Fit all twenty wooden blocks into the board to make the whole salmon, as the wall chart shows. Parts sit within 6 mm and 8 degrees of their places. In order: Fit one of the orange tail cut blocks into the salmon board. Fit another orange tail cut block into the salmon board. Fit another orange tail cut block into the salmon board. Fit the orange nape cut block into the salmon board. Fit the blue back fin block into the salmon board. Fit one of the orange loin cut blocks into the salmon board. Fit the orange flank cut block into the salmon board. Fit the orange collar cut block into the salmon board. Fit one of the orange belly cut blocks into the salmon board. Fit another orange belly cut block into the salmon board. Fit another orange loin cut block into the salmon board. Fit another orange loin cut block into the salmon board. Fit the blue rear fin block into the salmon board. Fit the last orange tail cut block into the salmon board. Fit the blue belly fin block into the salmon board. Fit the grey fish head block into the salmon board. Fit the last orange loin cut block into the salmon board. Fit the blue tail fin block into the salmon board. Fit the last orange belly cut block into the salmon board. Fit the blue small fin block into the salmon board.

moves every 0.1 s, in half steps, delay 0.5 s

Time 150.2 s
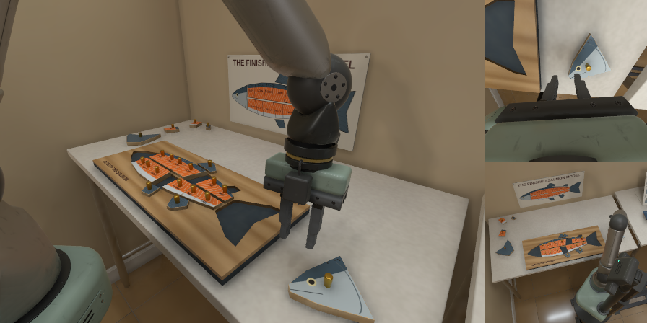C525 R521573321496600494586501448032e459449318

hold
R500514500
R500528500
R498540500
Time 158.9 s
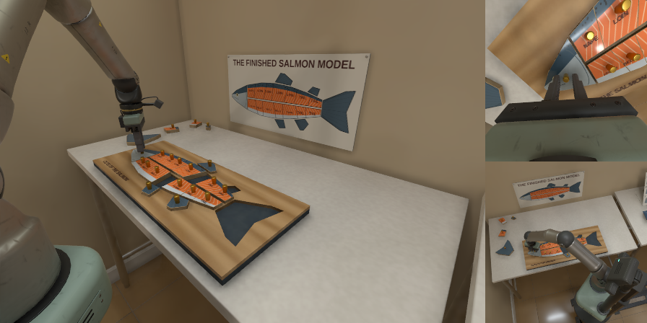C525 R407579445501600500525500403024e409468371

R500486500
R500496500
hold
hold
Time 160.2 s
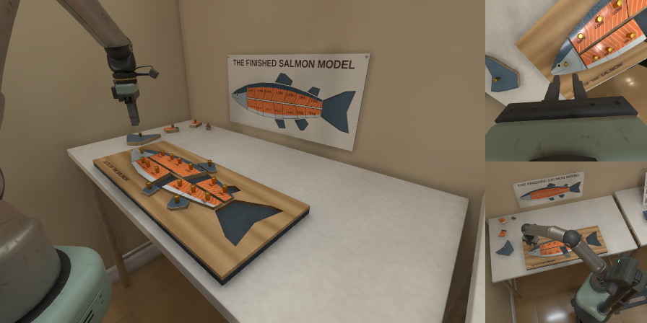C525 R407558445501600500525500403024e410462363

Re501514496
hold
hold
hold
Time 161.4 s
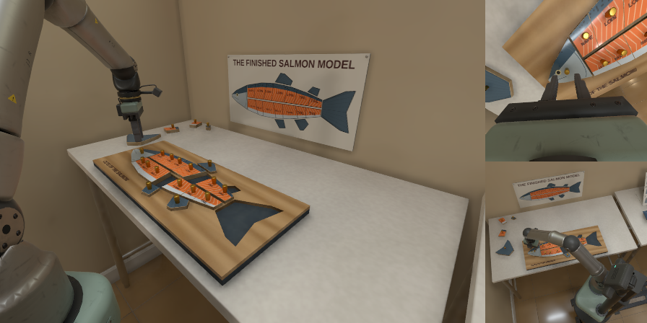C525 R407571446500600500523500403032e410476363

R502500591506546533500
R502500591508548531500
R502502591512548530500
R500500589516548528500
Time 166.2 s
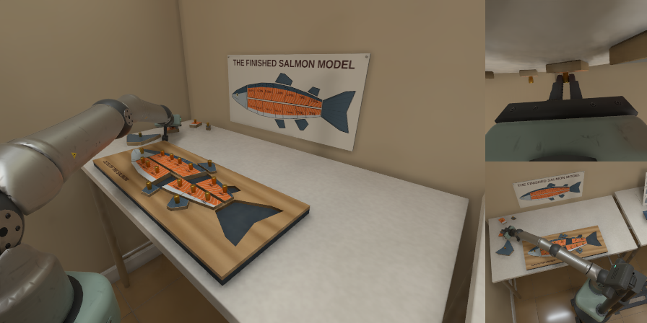C525 R409585538489544589401500488012e415540397

R529476464498474500500
R533482452500466502500e598448477
R544488431500450502500
R558494411500438500500
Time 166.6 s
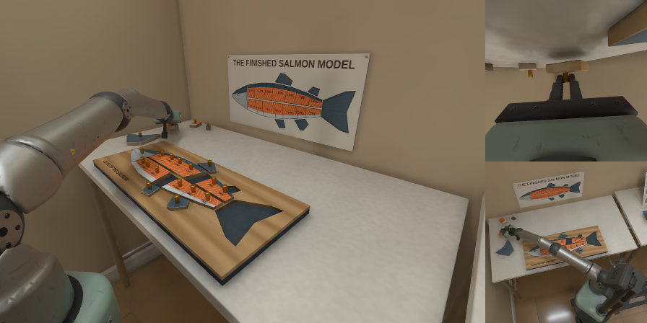C525 R410579537488544589401500487012e415536396

R570496400502444500500
R570500396500456502500
R572502399498472502500
R574502399
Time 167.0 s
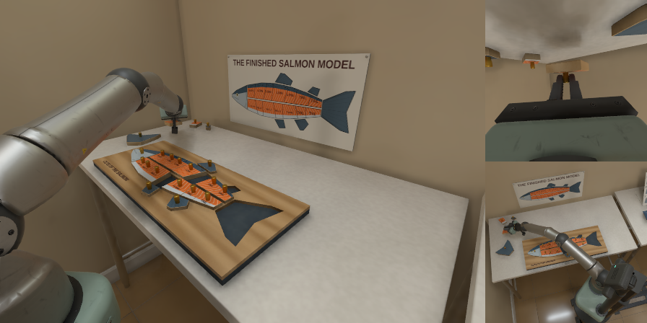C525 R416574528469544584406500466012e431523393

R574502399500496500500
R574504399
R569504404
R562504413
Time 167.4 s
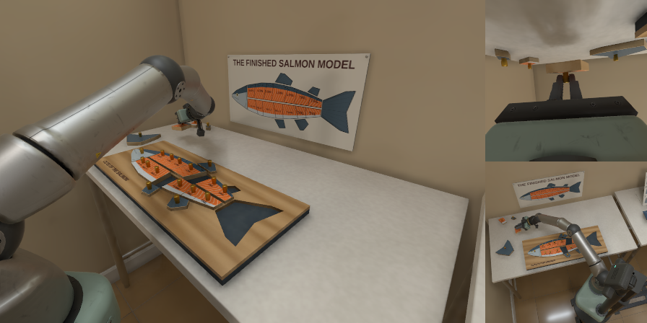C525 R431573507441544568424500435012e454517384

R547514438
R529528462
R514542484
R505548495
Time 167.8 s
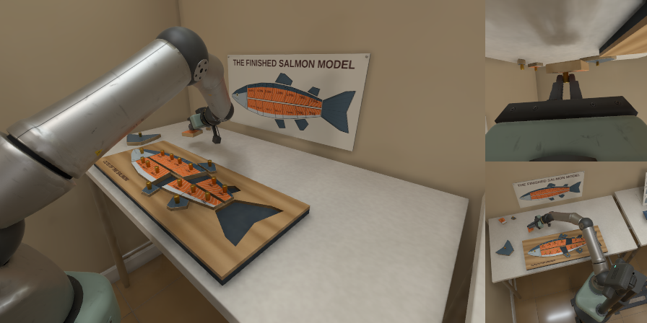C525 R446573485439543567426501433012e470506369

R502538500
R502522500
R500514500
R500510500
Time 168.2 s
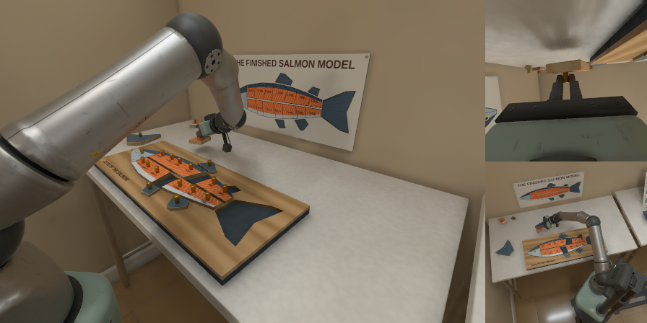C525 R455577473439543566426500432012e477502359

R500506500
hold
R500504498
hold
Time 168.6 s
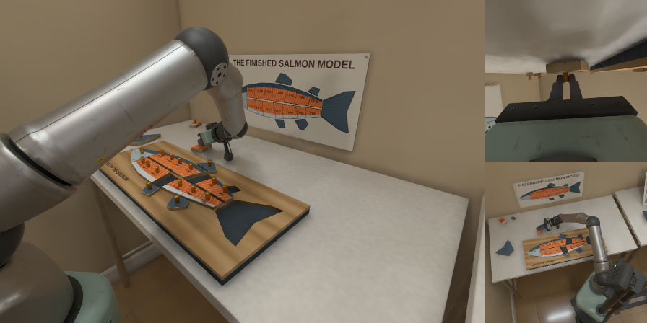C525 R455584473439544566426500432012e480507360

hold
R500506500498500500512
hold
R500502500
hold
R500496500
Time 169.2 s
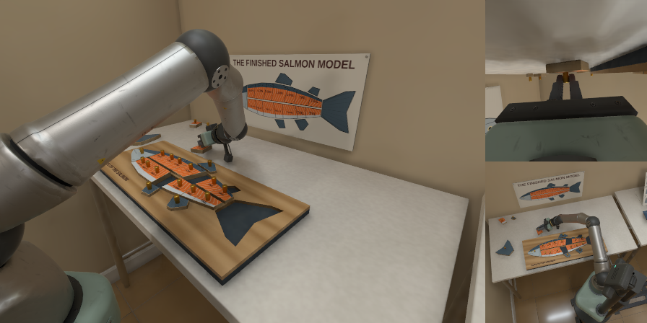C525 R455585473439543566426500432012e480507361

R500488500
R500470500500498500500
R500450500498498498500
R500446500495494493508
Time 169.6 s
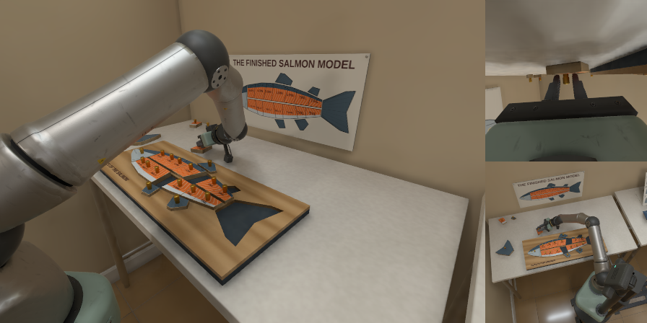C525 R455585473439544566426499432024e480508361

R498454500489486488500
R500472500482478481500
R500488498477472473500
R500498498476470469500
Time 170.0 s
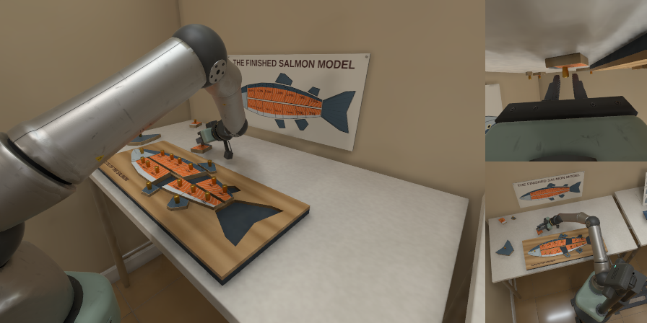C525 R455581473439544566427499432024e479506360

R500500500478470467500
R502500500480470467500
R500500500480470465500
R500502498483468463500
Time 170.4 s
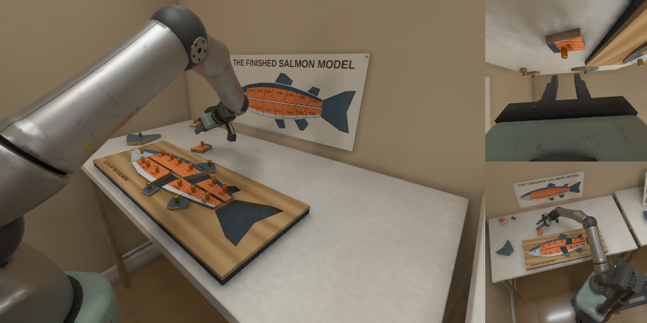C525 R455572473437557553436500423032e471499363

R500500500487468462500
R500502500489470462500
R500500498491470462500
R500502498493468461500
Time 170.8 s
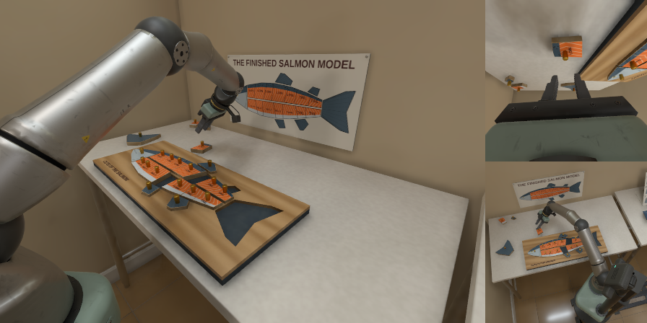C525 R456572472445579528455500411032e460501373

R500500498495468461500
R500502500497472463500
R502506500498476469500
R500510500499482478500
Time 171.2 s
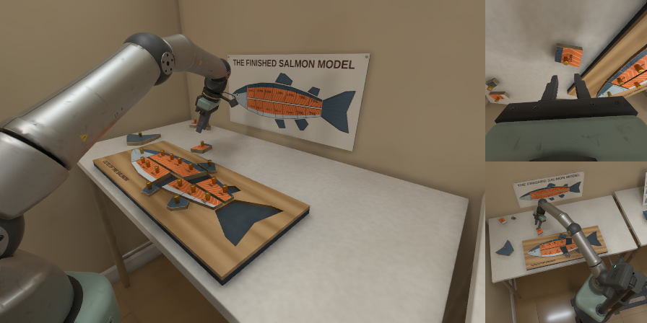C525 R456572472466594508478500403032e450507381

R500514498502492488500
R500512498501498496500
R500508500
hold
